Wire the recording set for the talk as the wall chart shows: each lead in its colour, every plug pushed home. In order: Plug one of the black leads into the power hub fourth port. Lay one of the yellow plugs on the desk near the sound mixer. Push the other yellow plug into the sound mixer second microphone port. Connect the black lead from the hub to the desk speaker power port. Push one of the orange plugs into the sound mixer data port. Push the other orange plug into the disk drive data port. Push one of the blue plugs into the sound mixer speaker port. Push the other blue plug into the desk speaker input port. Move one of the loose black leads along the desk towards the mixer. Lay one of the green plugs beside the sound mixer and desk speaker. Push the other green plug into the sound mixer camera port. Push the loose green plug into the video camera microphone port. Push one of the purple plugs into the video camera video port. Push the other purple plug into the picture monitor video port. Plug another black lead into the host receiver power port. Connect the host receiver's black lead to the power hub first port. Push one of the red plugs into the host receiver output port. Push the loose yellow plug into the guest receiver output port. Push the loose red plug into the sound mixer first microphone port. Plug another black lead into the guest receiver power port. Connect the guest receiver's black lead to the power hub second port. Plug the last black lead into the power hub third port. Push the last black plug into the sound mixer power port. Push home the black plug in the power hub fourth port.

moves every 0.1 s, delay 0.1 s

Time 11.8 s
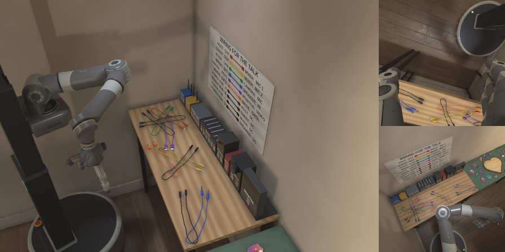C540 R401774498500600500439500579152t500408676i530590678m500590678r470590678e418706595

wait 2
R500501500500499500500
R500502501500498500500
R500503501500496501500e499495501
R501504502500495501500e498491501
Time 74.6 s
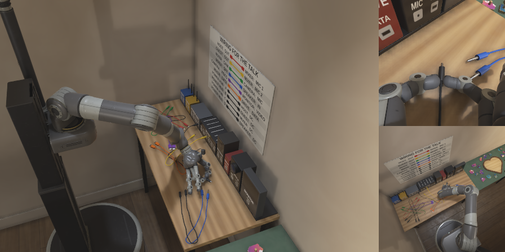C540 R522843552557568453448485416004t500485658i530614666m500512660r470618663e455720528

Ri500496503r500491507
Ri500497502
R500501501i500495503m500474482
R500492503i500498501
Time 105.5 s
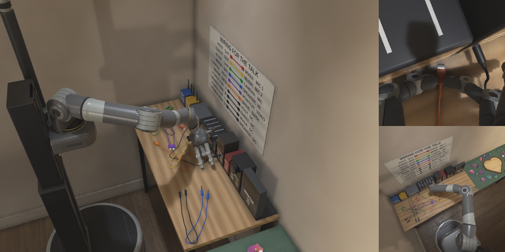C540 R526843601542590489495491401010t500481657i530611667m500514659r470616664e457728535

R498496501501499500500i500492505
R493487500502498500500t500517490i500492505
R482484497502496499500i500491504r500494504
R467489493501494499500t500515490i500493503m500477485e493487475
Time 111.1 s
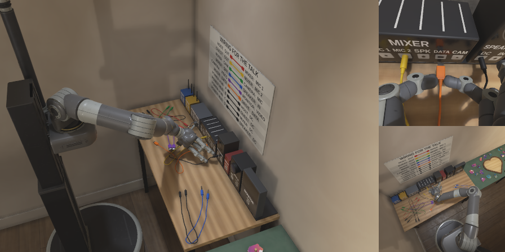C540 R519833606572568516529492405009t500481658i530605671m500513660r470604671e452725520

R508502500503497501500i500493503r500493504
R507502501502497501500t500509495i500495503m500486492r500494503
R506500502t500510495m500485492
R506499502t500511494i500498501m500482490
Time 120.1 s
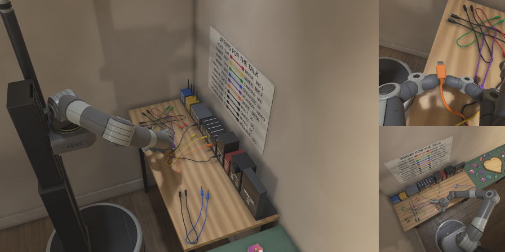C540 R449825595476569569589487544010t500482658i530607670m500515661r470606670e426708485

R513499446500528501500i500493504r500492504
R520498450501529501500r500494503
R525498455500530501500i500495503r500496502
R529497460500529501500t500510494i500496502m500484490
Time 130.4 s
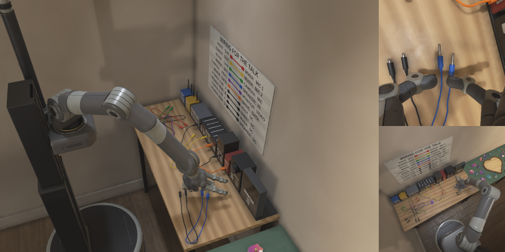C540 R514830523521595523598480495014t500480658i530625657m500518660r470622659e437687507

R505510503497496500500
hold
hold
hold
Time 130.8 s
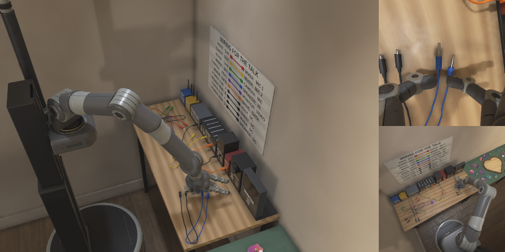C540 R516834524519596521598480501014t500480658i530625657m500518660r470622659e441691510

R500499498505501500500
R500498497510501501500
R499498493515501501500
R499498493519501501500
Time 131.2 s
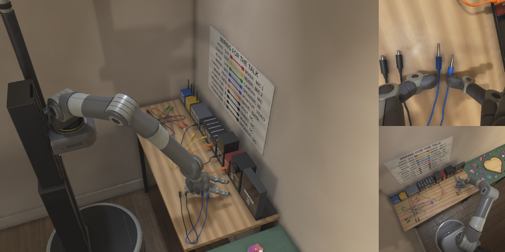C540 R516833523518592533598481497014t500480658i530625657m500518660r470622659e437696501

R499498492522501501500
R499499492522501501500
R498500492521502500500
R498501494519502500500
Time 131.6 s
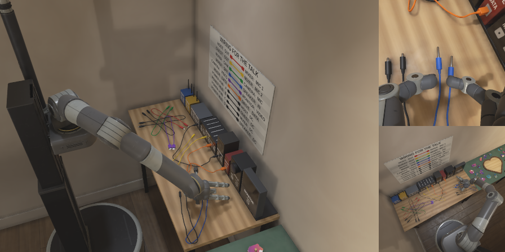C540 R515833521517580557598485491014t500480658i530625657m500518660r470622659e431708490

R499503496515502499500
R500505497510501499500
R500503498505501500500
hold
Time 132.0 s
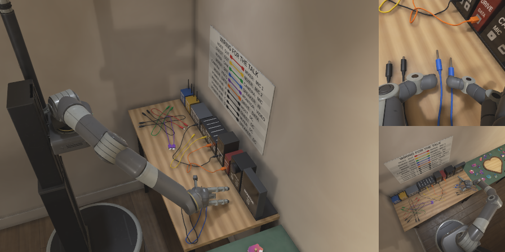C540 R515834519519568571598486487014t500480658i530625657m500518660r470622659e427722484

hold
R500506510
R502512519
R502515520501499500500r500503497
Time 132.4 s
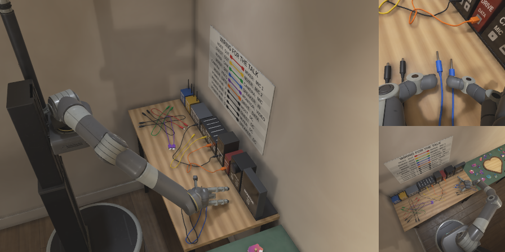C540 R515836523519568571598487486015t500480658i530625657m500518660r470622659e428724485

R502516514
R500514508
R500510503
R500507501r500504496
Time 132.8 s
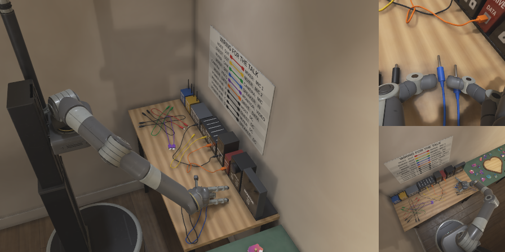C540 R515842527518567572598487487015t500480658i530625657m500518660r470622659e430729487

R500504500
hold
Rt500505500m500497502r500503498
hold
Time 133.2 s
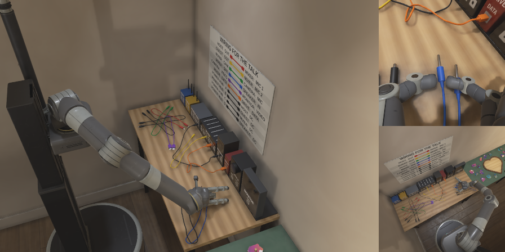C540 R516842527519567572598486487014t500480658i530625657m500517659r470622659e430729487

Rt500505500m500497502
R499504500t500504500m500496501
Rt500502498m500496498
Rt500508494i500496503m500486492r500495505
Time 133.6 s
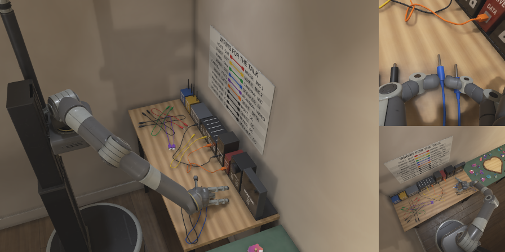C540 R516842527520567572598486487007t500484659i530625657m500514660r470624657e430729487

Rt500513490i500493506m500478485r500493506
Rt500516489i500493506m500476484r500493506
Rt500517489i500492506m500475485r500492506
Ri500492506r500492506
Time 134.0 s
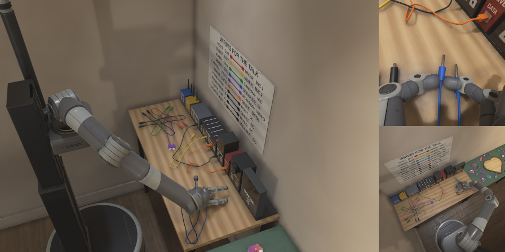C540 R516842527519567572598486487006t500484659i530618663m500513658r470619662e430729487

Rt500517488i500492506r500492506
Ri500492505r500492506
Ri500492505
R498498502
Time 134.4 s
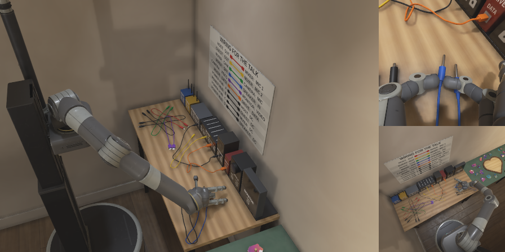C540 R516842527520567571598485487006t500484659i530608670m500513658r470616664e430729487

R496488505499500502500i500494503m500476486r500492506
R493475512497500502500t500518487i500495503r500492505
R491464518496501501500t500517488i500495503m500479487r500494504
R489459524495502501500i500496502m500478486r500497502
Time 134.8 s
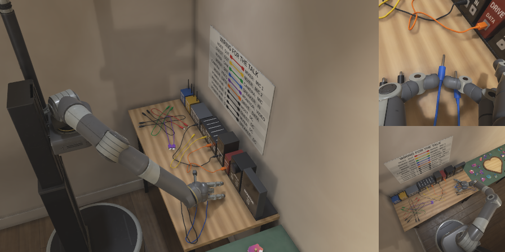C540 R514835531519570569598486487006t500484659i530601674m500512659r470607670e429721486

R487459527495504502500t500518487i500498501m500477485r500496502
R485459531494506502500r500498501
R484459535494509502500i500499500
R484459539494511502500r500497501
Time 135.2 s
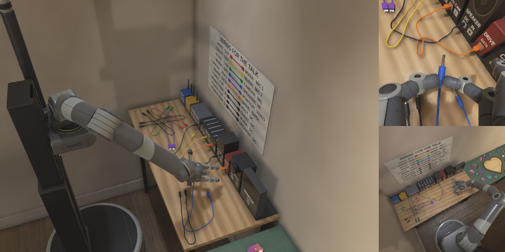C540 R508817543524576561597486479006t500484659i530599675m500512659r470604673e425696488

R483462542495512503500
R483464545495513503500i500497501m500477486
R483468548496514503500r500496502
R483474551497516502500r500495502
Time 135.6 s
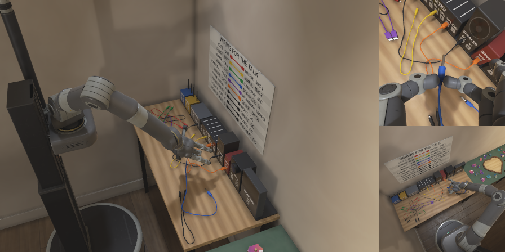C540 R500800562532582548591488461006t500484659i530596676m500512659r470600674e421670501

R483480553498517502500
R483488552499517502500
R484495550500516501500
R486501546500514500500
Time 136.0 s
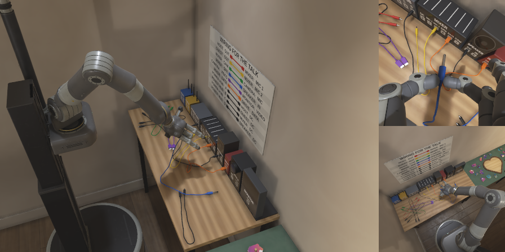C540 R492793587542584536576489436006t500484659i530594676m500512659r470595676e421655522

R488505542501513499500
R488509538502512499500
R489512535502511498500
R491515534502511497500
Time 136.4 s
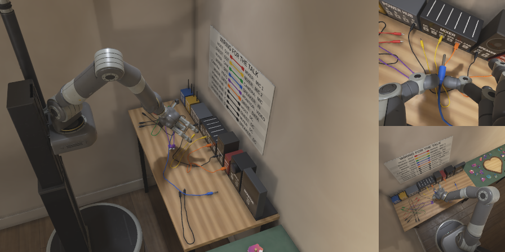C540 R487796602548583529564490424006t500484659i530594676m500512659r470595676e427658528

R493517533502510497500
R494520532502510497500
R496524529503511496500e533540524
R502530526503511495500e533549526
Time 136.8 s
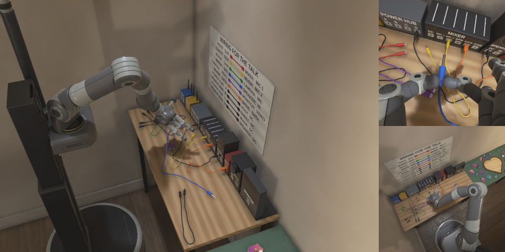C540 R484804617556579524550490414006t500484659i530594676m500512659r470595676e440670537

R510537522503512494500e532556528
R520540513503512493500e526558524
R531541500503510492500e520556511
R538537487503507493500
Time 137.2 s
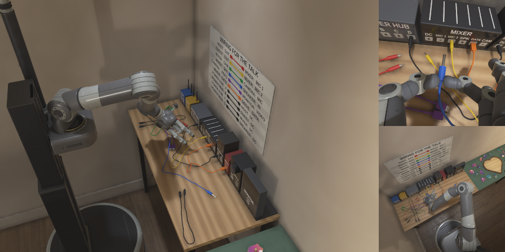C540 R491820625566573516533491406006t500484659i530594676m500512659r470595676e454693547

R540529479502503495500t500518486r500499500
R535522479501501496500
R528516484
R519509489
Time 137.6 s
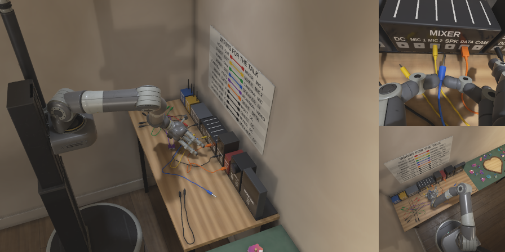C540 R507832617572568514527491404006t500484659i530594676m500512659r470594676e458708545

R508503494
Rt500517486m500479488r500500501
Rt500514489i500497501m500484492r500497502
R501500500500500499500t500510492i500495502m500490496r500495502
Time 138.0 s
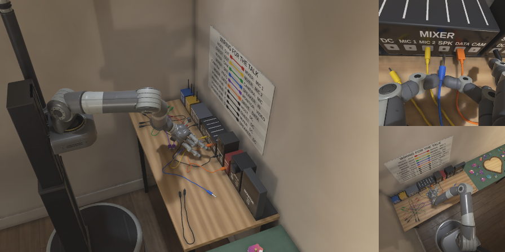C540 R510834615572568514528491404006t500484659i530594677m500513660r470594677e458710543

Rt500509493i500498501m500490495r500497501
Ri500501500r500501500
Rm500488493r500503499
hold
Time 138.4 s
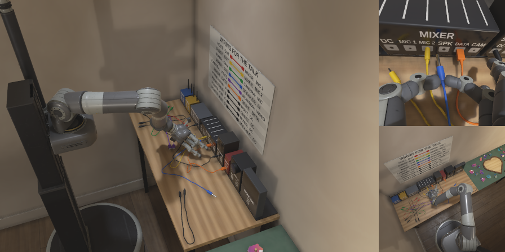C540 R510834615573567514528491404006t500485657i530593677m500515662r470592677e458710543

R501500499501503501500t500507496i500501499m500487492r500501499
R503501497503509502500
R505502496504511502500
R507502498503508502500t500508495i500501500m500484490r500501500
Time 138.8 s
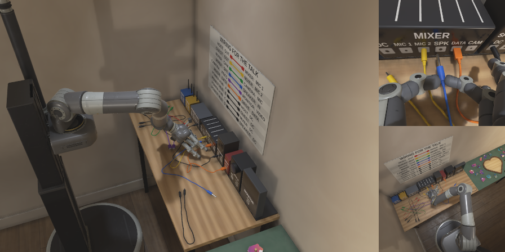C540 R511834614572568510519494402006t500485657i530593677m500514662r470593677e458711544

R507501500501504501500t500510495i500501500m500481488
R506500502m500482488
R506500502t500506497i500498501m500487491r500498501
R507500503i500499500r500499500
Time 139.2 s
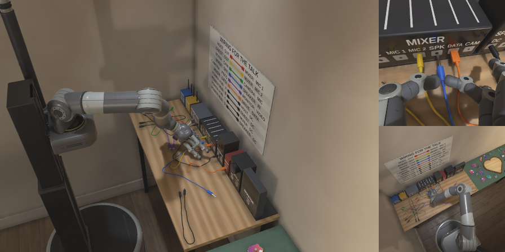C540 R515835615572569508514496401006t500485657i530594677m500514662r470594677e458712545

R507500503t500508496m500485491
hold
hold
hold
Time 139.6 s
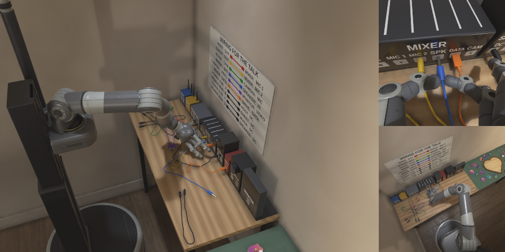C540 R516835615572569508514496401006t500485657i530593676m500514662r470593677e458712546

R501500500
R502499500
R504498501
R505498502501500500500
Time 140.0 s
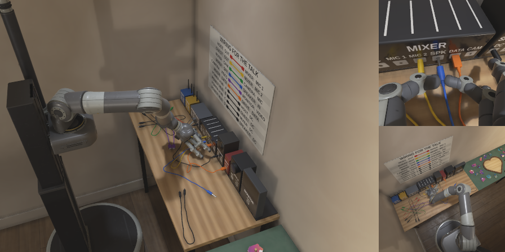C540 R517834615572569508514496401006t500485657i530594676m500515662r470593677e458712546

R507500502503500500500t500508496i500501500m500484490r500501500
R509501501505500500500t500510495m500481488
R510500501t500512494m500479486
R509498502t500513493m500476484
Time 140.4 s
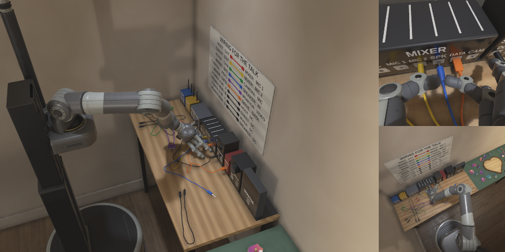C540 R519834616572569511514501401006t500486657i530595676m500515662r470595676e458713544

R511499504501500500500t500514492m500474482
R512501504t500516491m500471479
R512499504
R511499503t500515492
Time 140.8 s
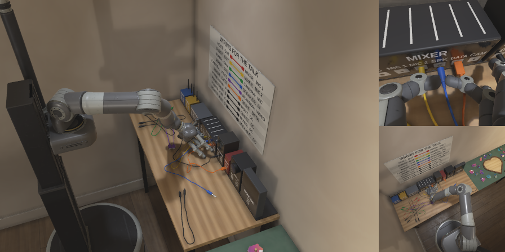C540 R521834617571569512514502401006t500487656i530595676m500516662r470595677e458713545

R510500502
R509501501
hold
R507499500
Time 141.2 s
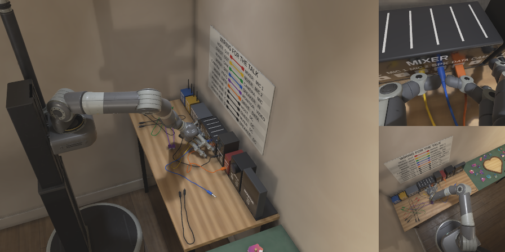C540 R522834618571569512514502401006t500487656i530595676m500516662r470595677e458713546

R505500500
R502500500
hold
R502501500
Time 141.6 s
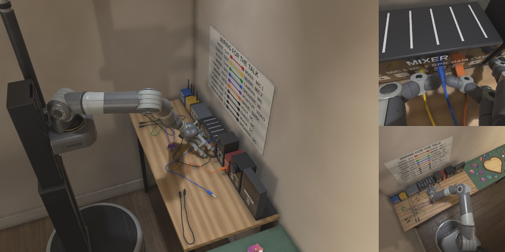C540 R522834618571569512514502401006t500487656i530595676m500515662r470595677e458712545

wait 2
R501500500
R500500500t500511494m500477485
R499499500t500504498m500491496
Rt500499500m500501500
Rt500498500m500502500
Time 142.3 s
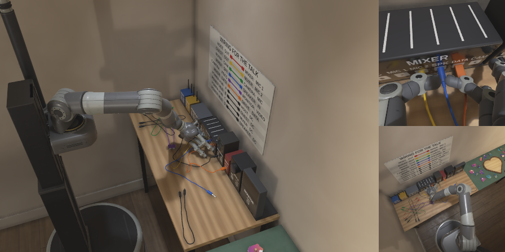C540 R522834618572569512514502401006t500487656i530595676m500515663r470595677e458712545

Rt500496500m500504500
Rt500495500m500505500
Rt500491501i500515492m500508499r500515492
Rt500491501i500520489m500505498r500517491
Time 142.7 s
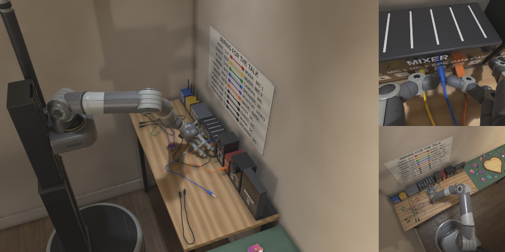C540 R522834618572569512514502401016t500482656i530598675m500521662r470598675e458712545

Rt500491502i500520488r500517490
Rt500492502i500515489r500515489
Ri500511491r500513490
Rt500495502r500510492
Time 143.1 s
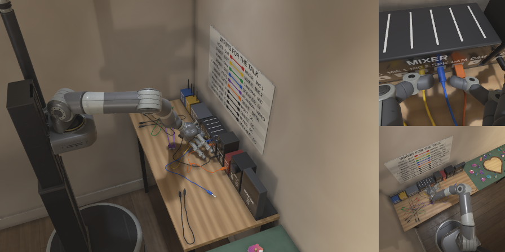C540 R522834617572569512514502401026t500475657i530619662m500523661r470617663e458712545

hold
R500502501i500502498r500502498
Rt500498502
Rr500501499
Rt500499502
R499501500
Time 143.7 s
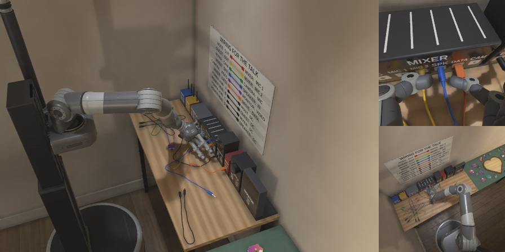C540 R522834617572569512515502401027t500473658i530624657m500524661r470625657e458712545

R495494497499502500500m500499499
R490487492498506500500t500500501
R488483478498513499500t500501500e498487499
R489484462497519500500t500505499m500496500e497487496
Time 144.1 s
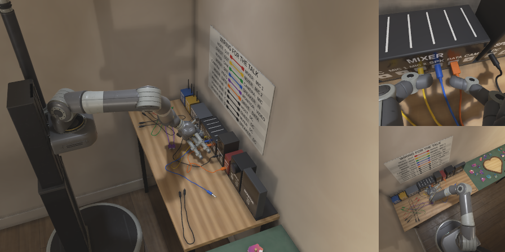C540 R518829613573569504505501400027t500473659i530624657m500523660r470625657e457708545

R492489450496522500500t500506499m500495501e497488496
R495492446496524500500m500496500e497489496
R497496444496524501500t500504499e498493497
R499498443496524501500t500501498i500500501m500497498r500499501e498494495
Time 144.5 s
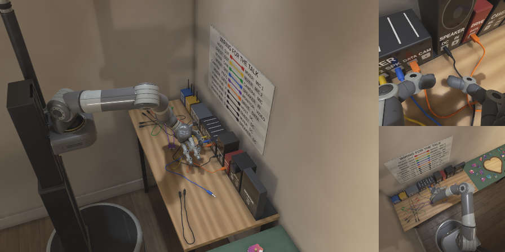C540 R515825592570569480475497403018t500478658i530624657m500519660r470625657e456704542

R501500442496524501500t500505497i500495504m500490495r500494505e499499495
R502503442496523501500t500500499i500500501m500498499r500499500e499500494
R503505443496523502500t500505498i500496504m500493497r500496503e500504495
R504506443496523502500t500500501i500503498m500505503r500504497e500507493
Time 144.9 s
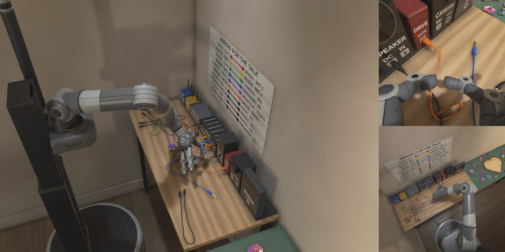C540 R515826567557568454444492418010t500480656i530623659m500513657r470621659e455702539

R506509447497521502500e501511493
R506512452498518502500e501513493
R506514464498512501500t500499501e501514493
R505514476499506500500
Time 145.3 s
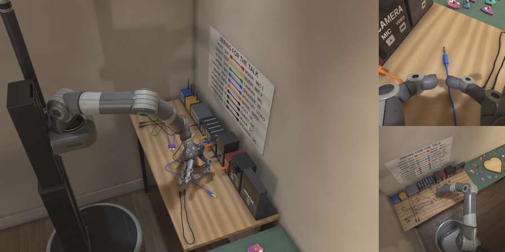C540 R518831543538568437422487439013t500481657i530624657m500517660r470625657e456708534

R503508488
hold
R499499501500500500500
hold
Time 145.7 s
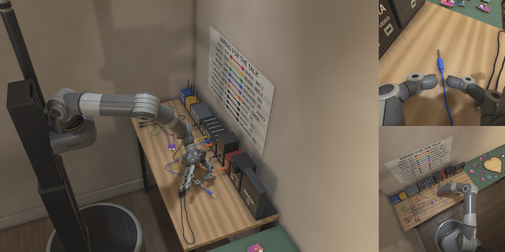C540 R519833540537568436421487440014t500481658i530624657m500517660r470625657e456710534

R501501499
R506506490500499500500
R511511482
R511515482500498500500
